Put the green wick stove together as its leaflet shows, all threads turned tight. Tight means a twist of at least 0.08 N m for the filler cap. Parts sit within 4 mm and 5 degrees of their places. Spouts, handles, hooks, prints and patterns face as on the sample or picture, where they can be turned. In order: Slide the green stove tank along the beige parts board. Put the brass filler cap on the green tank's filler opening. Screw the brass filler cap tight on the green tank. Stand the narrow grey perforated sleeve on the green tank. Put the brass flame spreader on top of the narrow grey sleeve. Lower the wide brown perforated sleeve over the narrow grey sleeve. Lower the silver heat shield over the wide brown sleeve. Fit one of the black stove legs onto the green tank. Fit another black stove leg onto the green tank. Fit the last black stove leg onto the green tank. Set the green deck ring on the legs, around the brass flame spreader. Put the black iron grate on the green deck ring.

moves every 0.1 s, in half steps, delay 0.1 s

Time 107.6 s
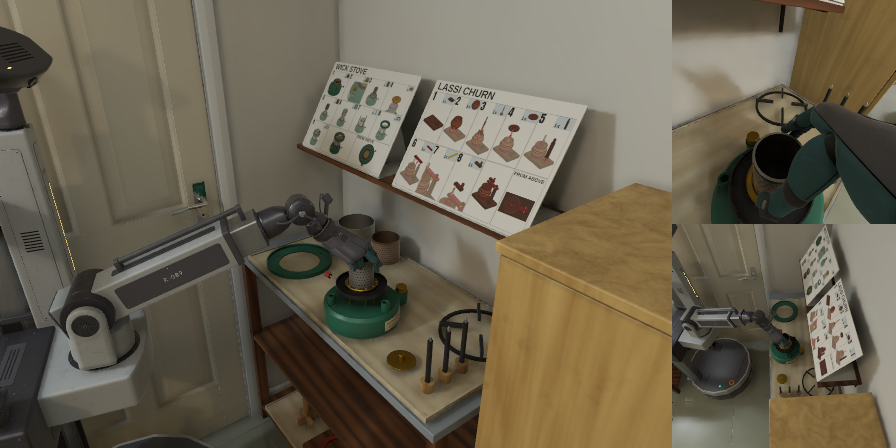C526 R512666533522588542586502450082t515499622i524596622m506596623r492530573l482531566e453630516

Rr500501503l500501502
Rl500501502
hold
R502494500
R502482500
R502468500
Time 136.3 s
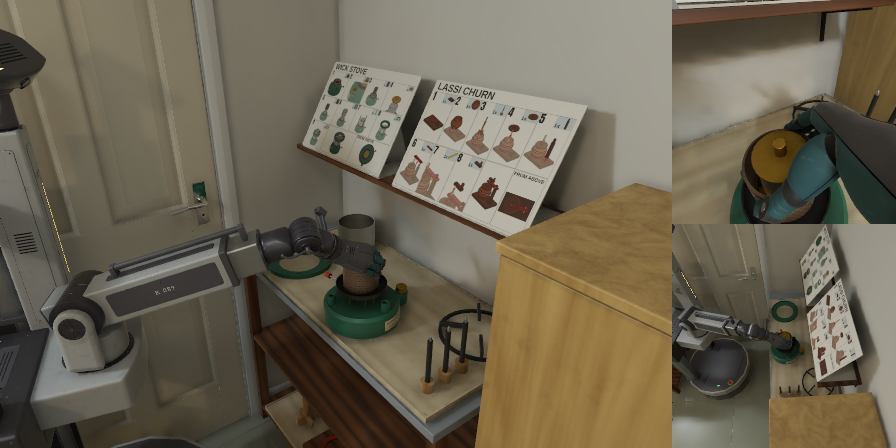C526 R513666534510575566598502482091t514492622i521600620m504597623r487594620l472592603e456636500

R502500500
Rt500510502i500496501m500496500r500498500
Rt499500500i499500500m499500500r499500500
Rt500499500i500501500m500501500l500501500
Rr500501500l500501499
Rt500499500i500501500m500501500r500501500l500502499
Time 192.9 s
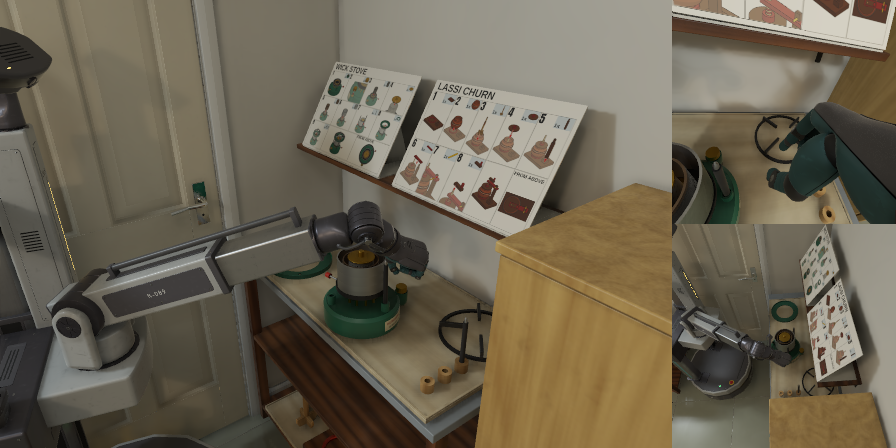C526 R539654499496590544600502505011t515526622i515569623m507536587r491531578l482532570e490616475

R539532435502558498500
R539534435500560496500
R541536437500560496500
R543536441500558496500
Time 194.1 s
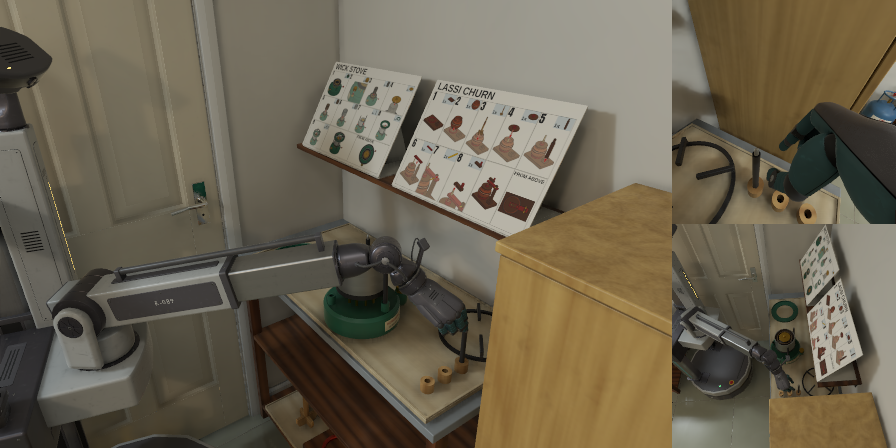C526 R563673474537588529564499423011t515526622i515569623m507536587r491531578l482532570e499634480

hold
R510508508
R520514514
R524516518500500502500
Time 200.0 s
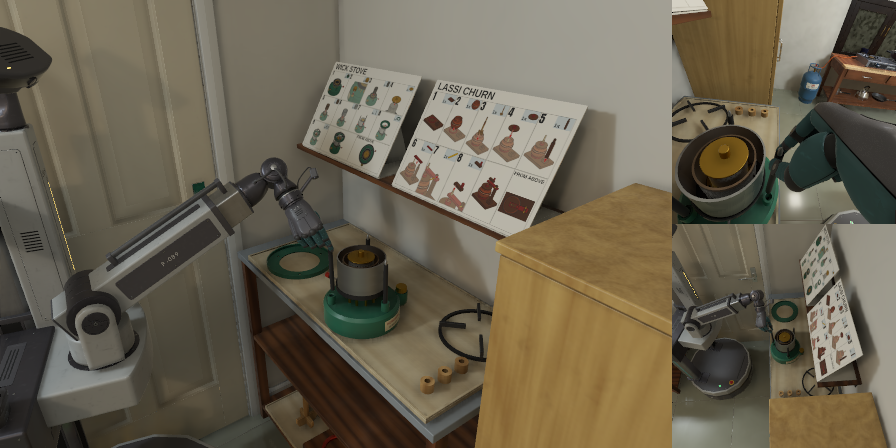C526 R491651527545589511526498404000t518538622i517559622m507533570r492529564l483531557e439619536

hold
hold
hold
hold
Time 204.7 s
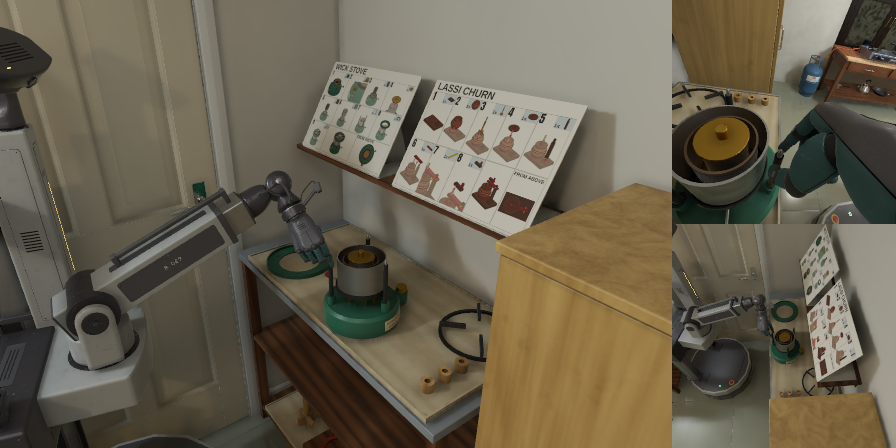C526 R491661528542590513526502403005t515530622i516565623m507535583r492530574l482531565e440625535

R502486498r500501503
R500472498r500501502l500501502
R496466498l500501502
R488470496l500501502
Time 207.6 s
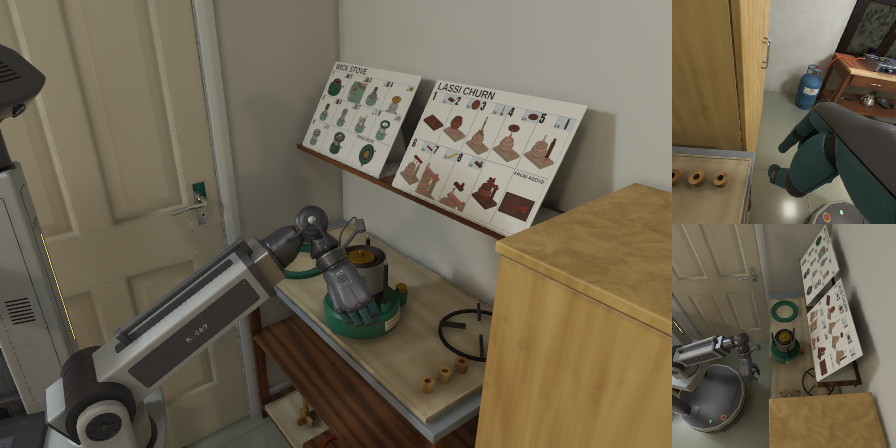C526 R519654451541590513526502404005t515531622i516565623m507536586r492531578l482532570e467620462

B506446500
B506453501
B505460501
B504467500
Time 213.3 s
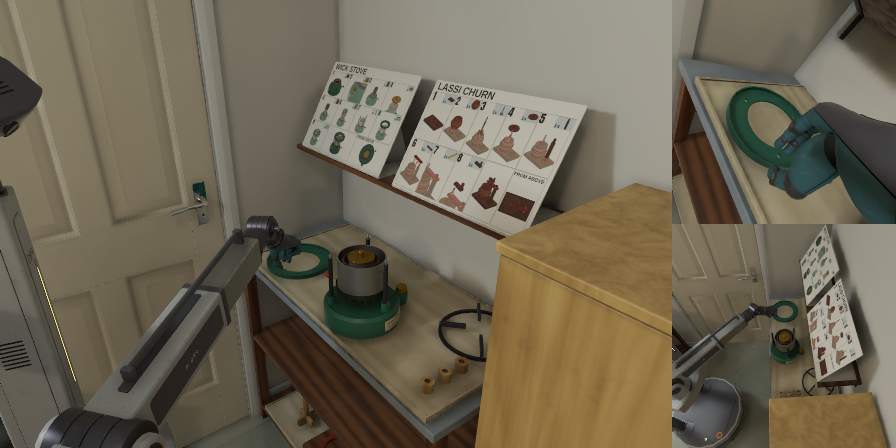C526 R453694581500599513536488592022t515529622i524566623m507566623r492531578l482532571e441649523

R502516506502498500500
hold
hold
hold
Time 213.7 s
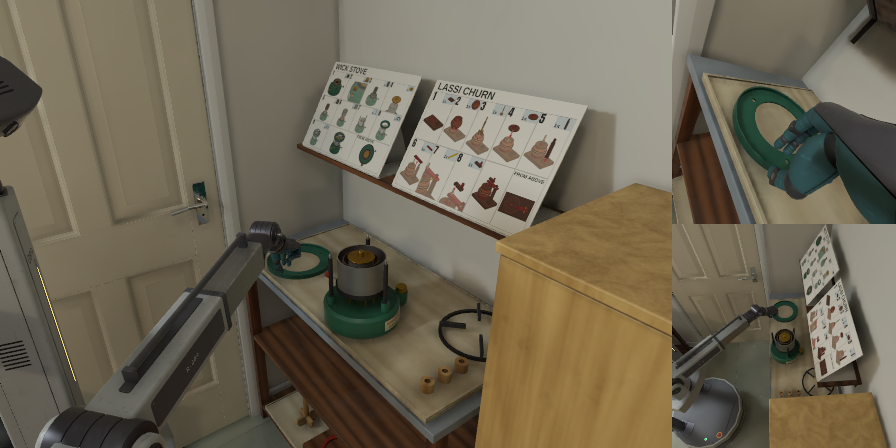C526 R453698583500599513532487594022t515529622i524566623m507566623r492531578l482532571e442653524

hold
R504512502
R506526506500498502500
R506530506
R506528502
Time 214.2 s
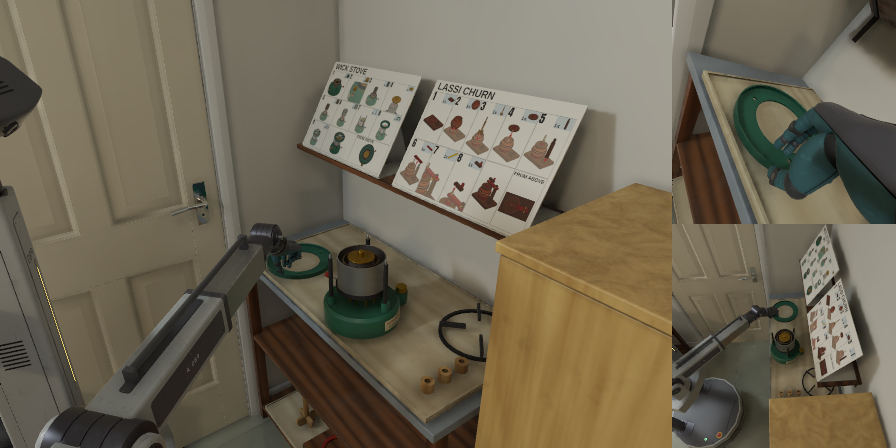C526 R453701584499599514532487594022t515529622i524566623m507566623r492531578l482532571e443655525

R504522500
R502520498
R502512498
hold
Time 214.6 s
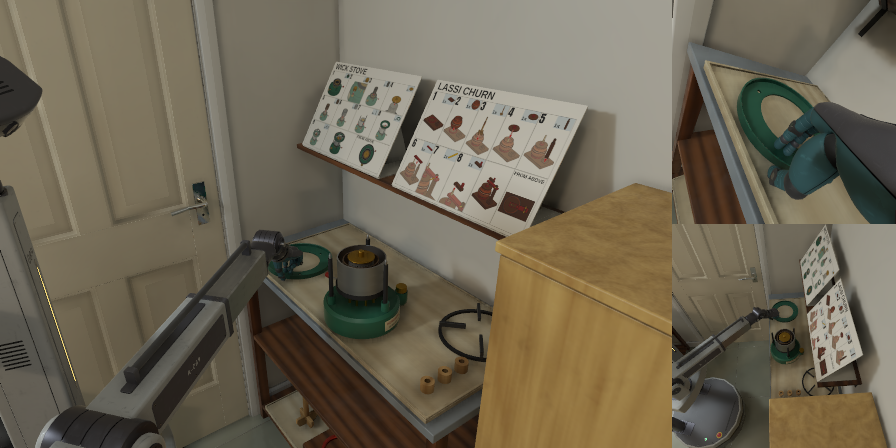C526 R454706584499599514532487594022t515529622i524566623m507566623r492531578l482532571e443660526

hold
Rt500503500i500496500m500497500
Rt500504500i500495499m500495500
Ri500495499m500495500
Rt500505500i500496499m500495500
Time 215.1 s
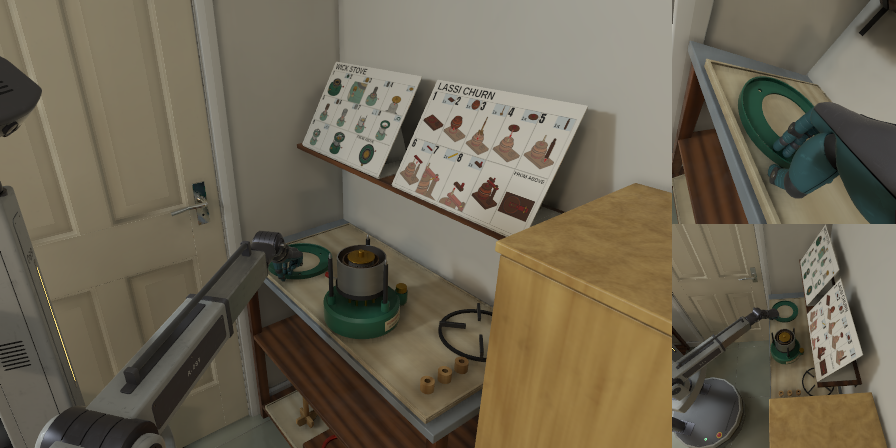C526 R454707584499599513532488594016t515531622i524562623m507563623r492531578l482532571e443660526

Ri500499500m500495500
Rt499504500m500495500
R502504498500500500500t499504500m500494500
Rt500504500i500499500m500494499
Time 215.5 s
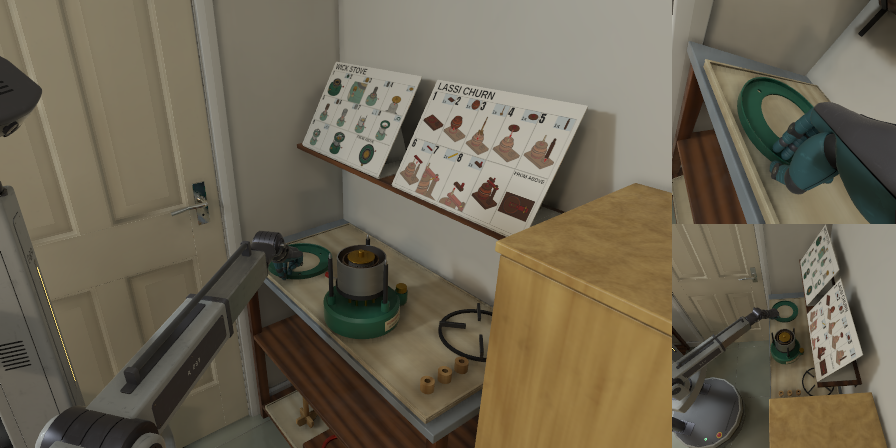C526 R454706584499599514532487594009t515536622i524560622m507559623r492531578l482532571e443660526

Rt500504500m499493499
Rt500504500m499493499
Rt500502500i500498500
Rt500499499i500497499
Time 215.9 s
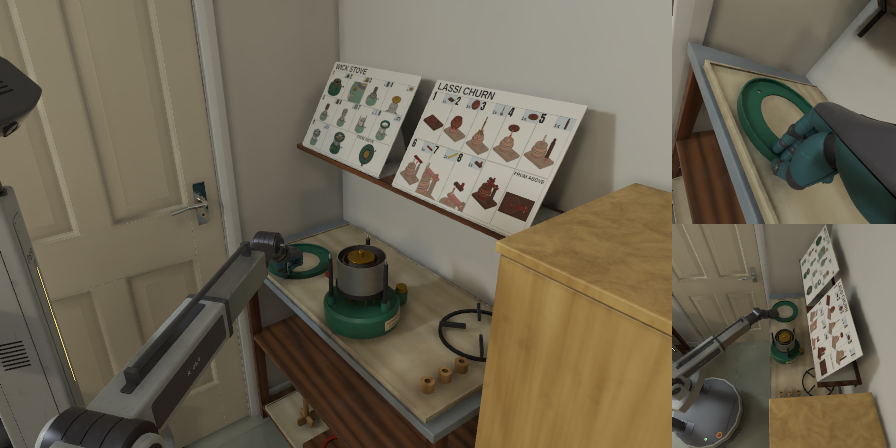C526 R454706584500599514532486594003t515539622i524559622m506555624r492531578l482532571e443660526

Rt500499499i500496499
hold
Ri500502501
Ri500501500
Rt500499500i500498499
Ri500497499
Ri500503501
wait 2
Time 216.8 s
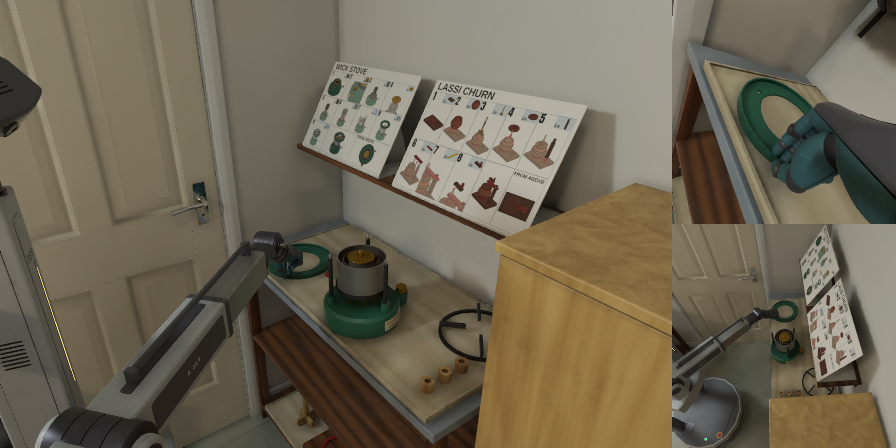C526 R454706585500599514532486594003t515537622i524556621m506555624r492531578l482532571e443660526

Ri500498500
Ri500496499
Ri500495499
Ri500496499
Ri500501500m500497499
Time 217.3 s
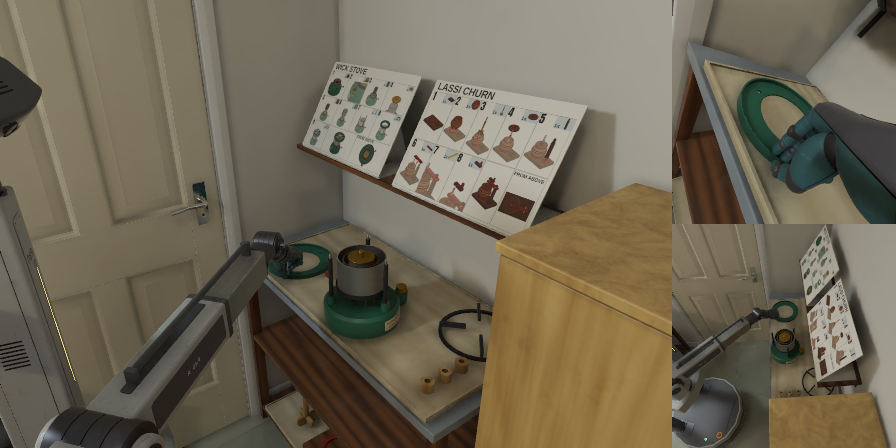C526 R454706584500599514532486594003t515537622i524556621m506555624r492531578l482532571e443660526

Rt502511496i499496499m499492496r500500498l501500499
R502502498496500502500t503521491i498491497m499487493r500499496l502499496
R502492498494500504500t504527486i497487495m498483491
R502484498492500504500t504524487r500499496l502499496
R502480498492500504500t504526486i497488495m497483491r500499496l502499496
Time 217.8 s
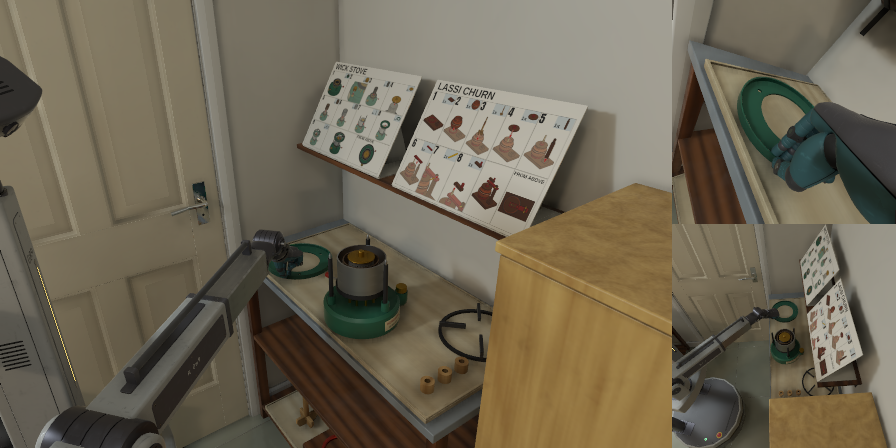C526 R454706584499599512532489594000t515541621i524553621m507553623r492531576l483531567e443659526

R502486500494500502500r500499496l501499496
R502492500r500499496l501499496
Rr500499496l501500497
Rr500499496l501500497
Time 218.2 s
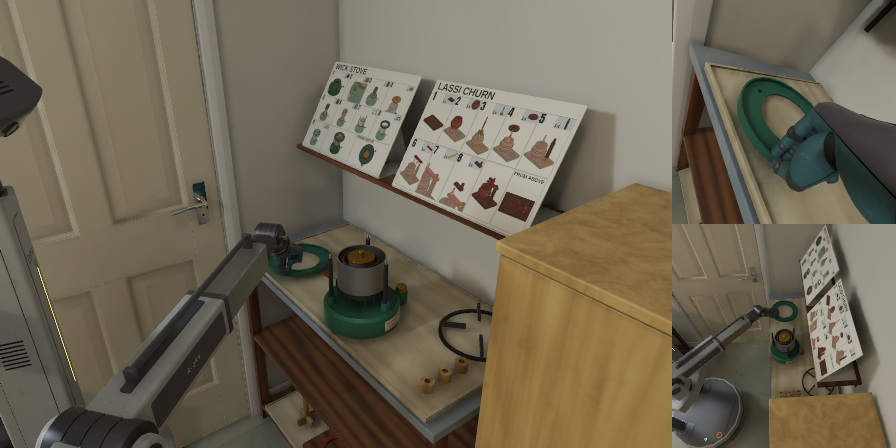C526 R454703584497600508532493595000t515541621i524552620m507552623r492529572l484530562e444655528

Rr500499496
R496498494500504502500r500499496
R486498486500508502500r500500496l500501499
R476498478500510500500
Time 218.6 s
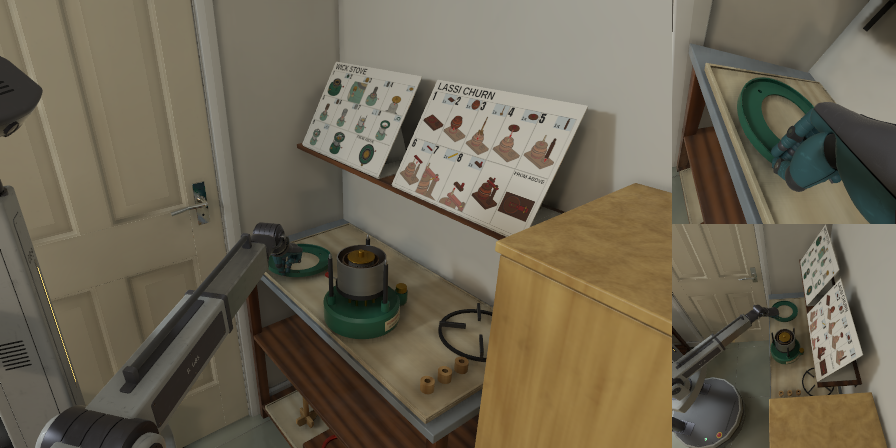C526 R453703584497600508534493594000t515541621i524552620m507552623r492528568l484530559e443655528

R470500475500510500500
R470504475502512500500i497489496r500500497l500501499
R470510475506510500500
R470510475506510498500
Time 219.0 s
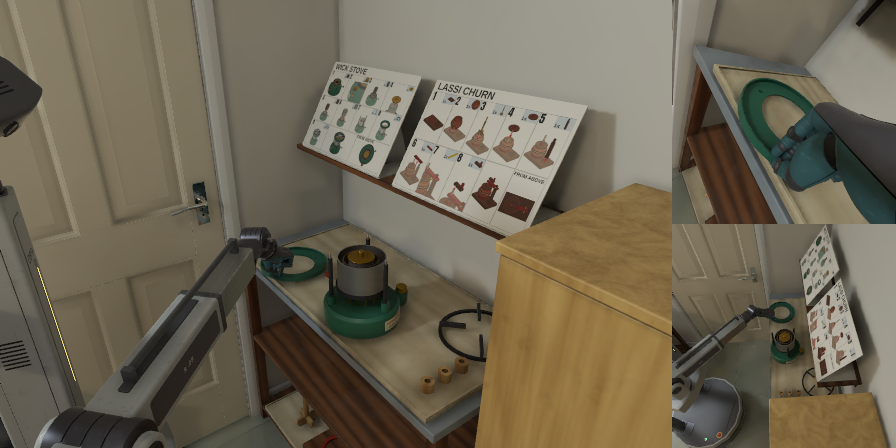C526 R447704579498600510541492591000t515541621i524552620m507552623r492528565l483531557e436656523

R470504475504510498500
R466502475500510500500
R464502473498510502500
R468502475498510502500
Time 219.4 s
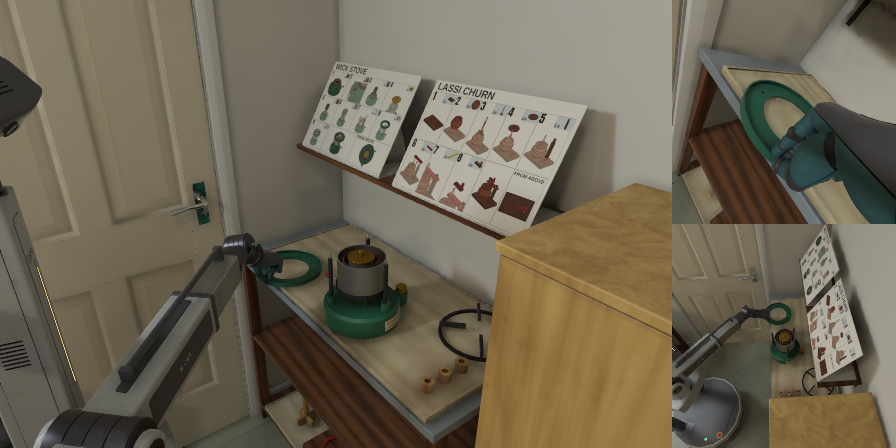C526 R440705574500599512548489587000t515541621i524552620m506551623r492528564l483531556e427658517

R474500480498508500500
R484500486498504500500
R492500492
hold
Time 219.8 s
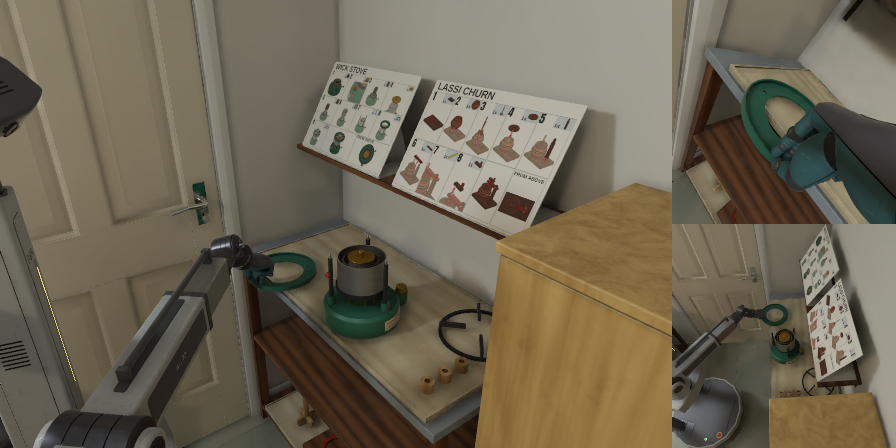C526 R435705570500599512552490585000t515541621i524552620m506551623r492528564l483531556e421658514

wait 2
Rt501514494i498495498m499492496
Rt500501500i500501500m500501500r500500499
Rt500499500r500500499
Rm500501500r499500500
Rt500500499i500501500r499500500
Rt500499499m500501499r501500500
Rt500496499i500505501m500506499r500500501l500500501
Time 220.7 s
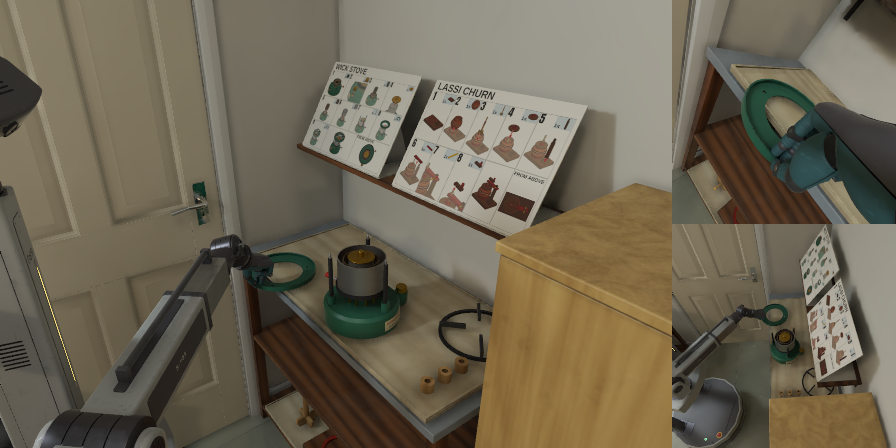C526 R434705570500599511552490585000t515538621i524553621m506553623r492528564l483531556e421657513

Rt500491500i501511502m500513500r500501505l500500502
Rt500489501i500512502m500515500r499501505l499500507
Rt500493501i499508501m499515500r499503507l499500510
Rt500498501i499503500m499508500r499502508l499501507
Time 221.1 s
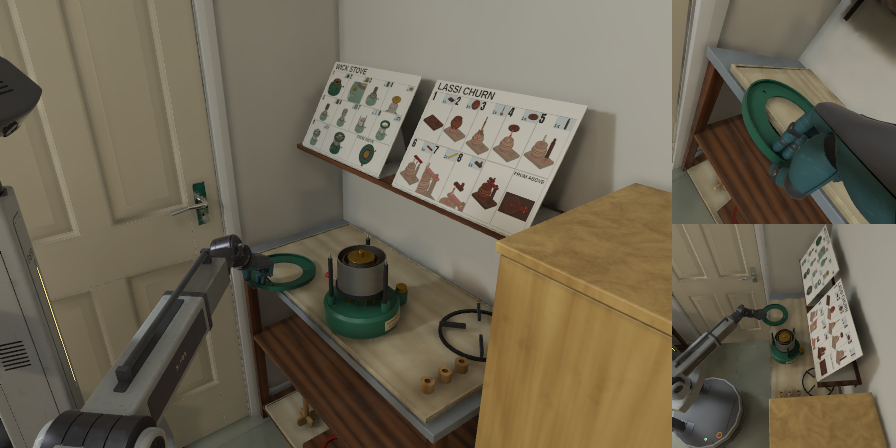C526 R434705570500599511552490585018t515530621i525563623m506564622r492529568l483531559e421658513

Rm500500501r500501503
Rt500501500m501495501r500501503l500501502
Rt500501500r500500503l500501505
hold
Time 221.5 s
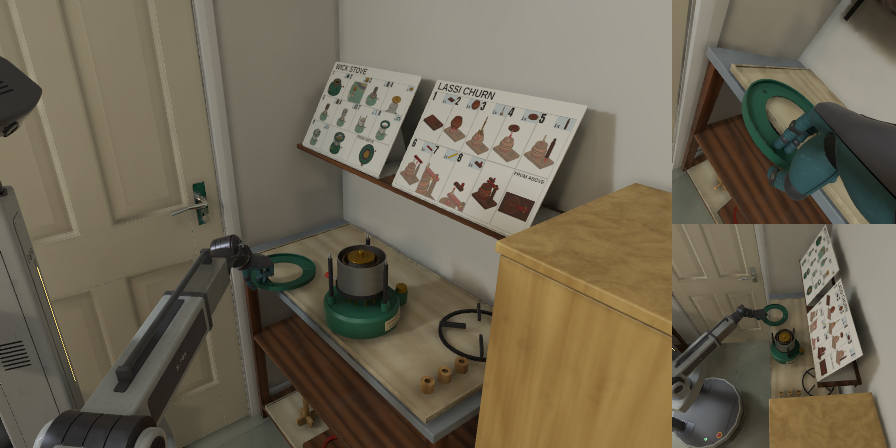C526 R434705570500599511552490585024t515528622i524566623m506569623r492531575l482532566e421658513

hold
R502486500
R502472500
R502470500
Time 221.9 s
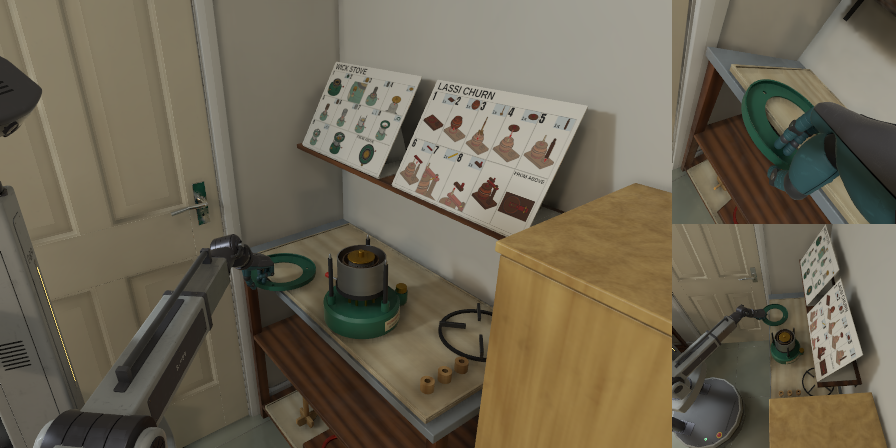C526 R434704570500599511552490585022t515529622i524566623m507566623r492531578l482533570e421657513

R502476498
R502484498
hold
hold
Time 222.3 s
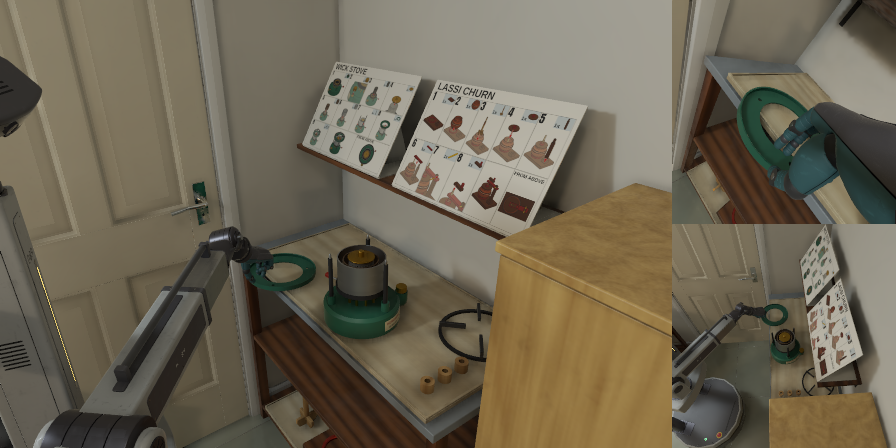C526 R434699570500599511552490585022t515529622i524566623m507566623r492531578l481533570e421652514

hold
B496498500
B487494500
B477490500
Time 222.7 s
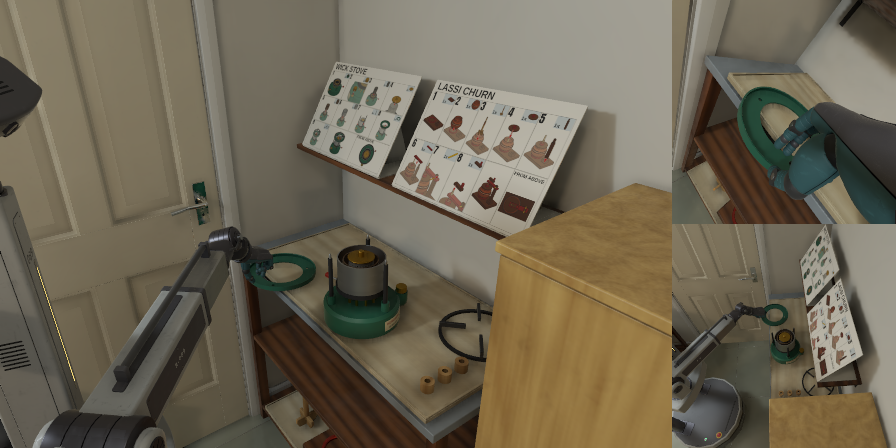C526 R434699569500599511552491585022t515529622i524566623m507566623r492531578l481533570e420652513

B476490500
B486494500
hold
hold
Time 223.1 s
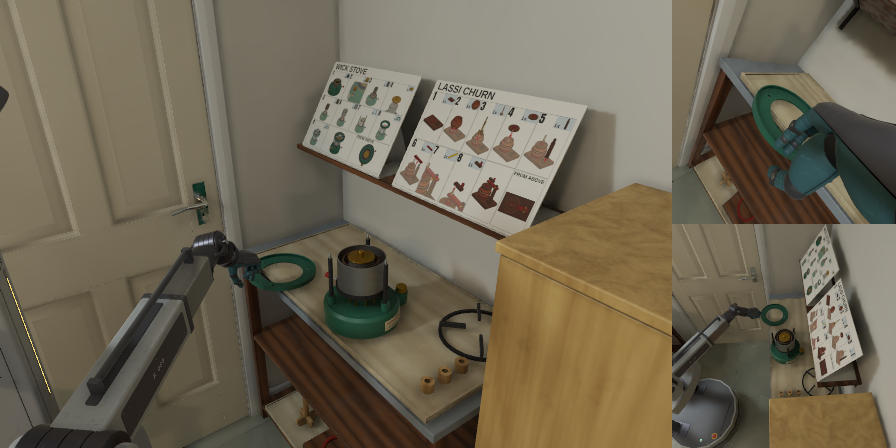C526 R427698563500599512552490585022t515529622i524566623m507566623r492531578l481533570e414652507

hold
hold
hold
hold
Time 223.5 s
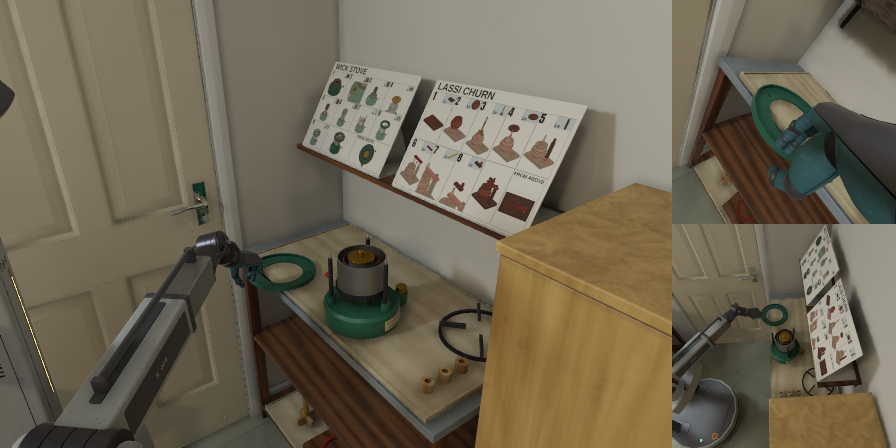C526 R427698563500599511552490585022t515529622i524566623m507566623r492531578l481533570e414652507

hold
R498500498508504496500t500497500i500503500m500503500
R494500498516508490500t500493500i500507500m500507500
R490502498522512482500t500492500i500508500m500508500
R486504500528514476500
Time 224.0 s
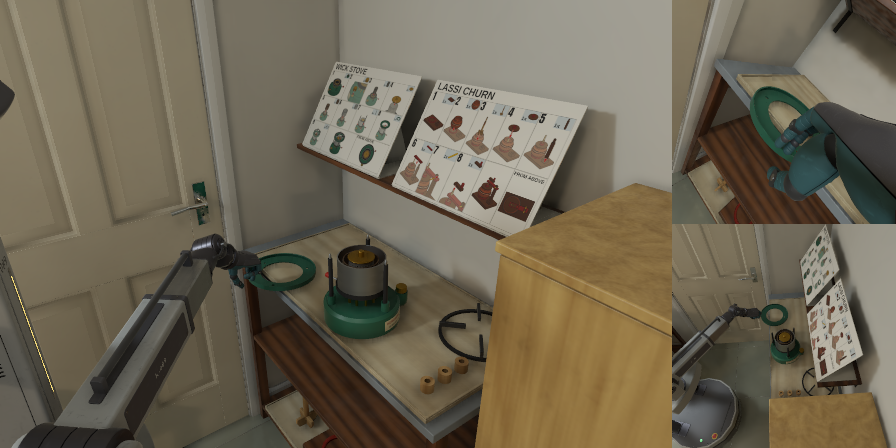C526 R427699563504598517554484583028t515526622i524569623m507569623r492531578l481533570e411654505

R482506500534516473500
R480506500541518469500
R480508500543520465500t500499500
R478508502541520461500
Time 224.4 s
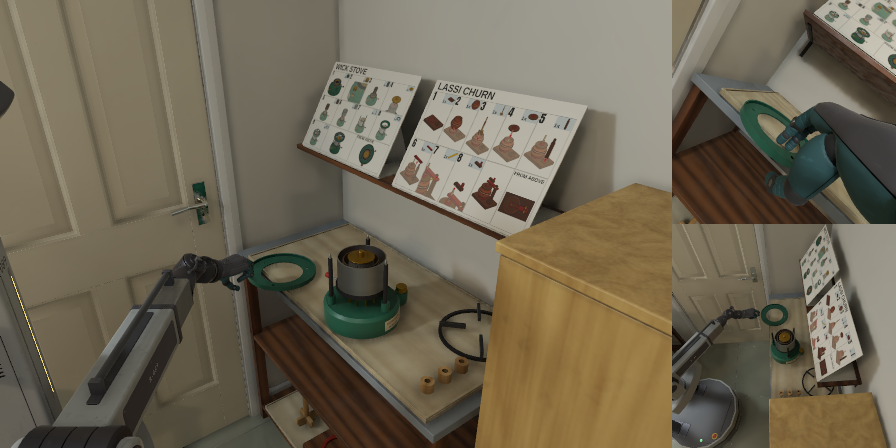C526 R424699564526588538557454568039t515521622i524575623m507575623r492531578l481533570e399666499

R480510504539520459500
R482510506539518459500
R484512506539518459500
R486514506537518457500
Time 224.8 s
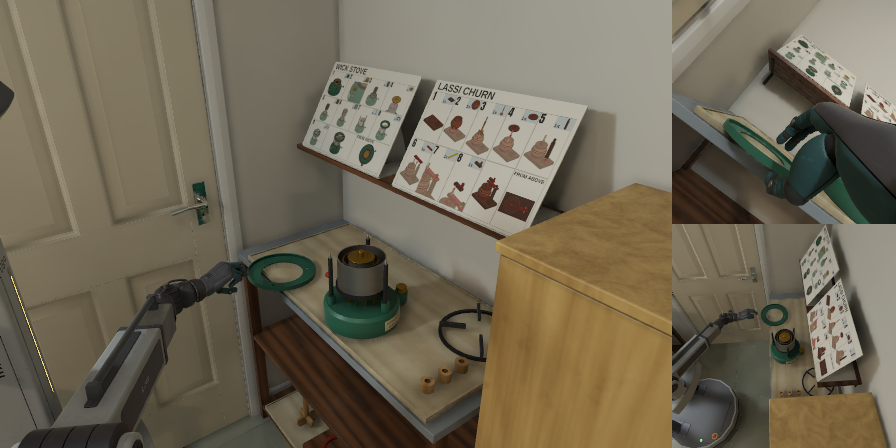C526 R420700566556562555545422543040t515520622i524575623m507575623r492531578l481533570e386685499

R490516508535516457500
R496518512533514459500
R506522514527512462500
R514526516521510470500
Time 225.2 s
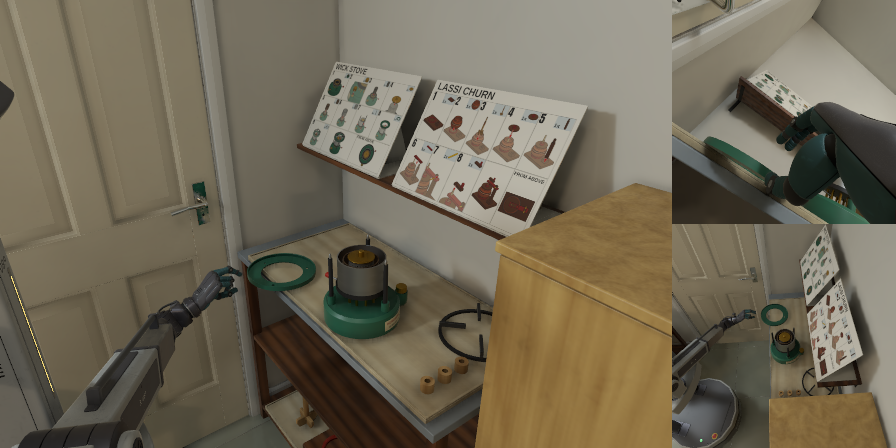C526 R418702568576526560520403516040t515520622i524575623m507575623r492531578l481533570e380707507

R520524514512506482500
R520520512506504492500
R514510506
R506502502
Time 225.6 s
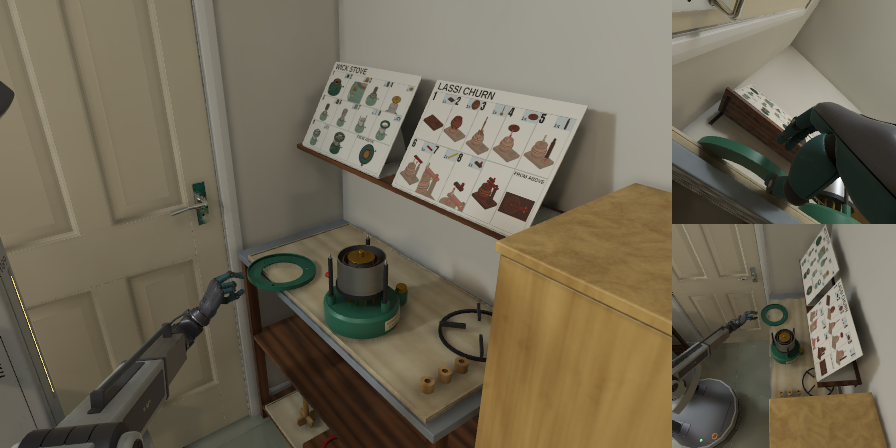C526 R421707571581507558506400505040t515520622i524575623m507575623r492531578l481533570e384720515

hold
hold
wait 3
R502496500
hold
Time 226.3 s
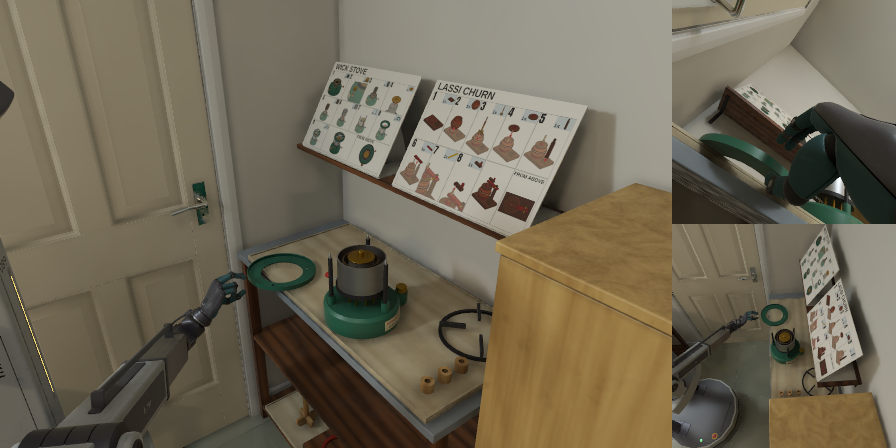C526 R421707571581507558506400505040t515520622i524575623m507575623r492531578l481533570e384720515

hold
hold
R514502506
R524502512
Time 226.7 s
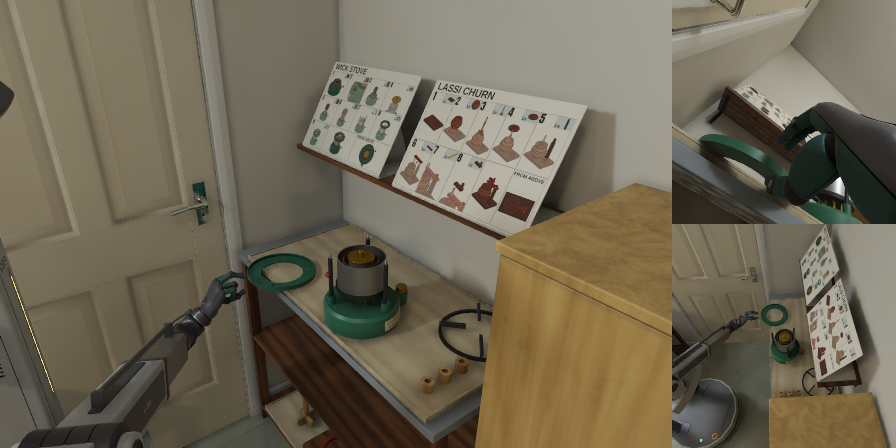C526 R421707571581507558506400505040t515520622i524575623m507575623r492531578l481533570e384720515

R528502516
R526502516
R526502516
R526500514
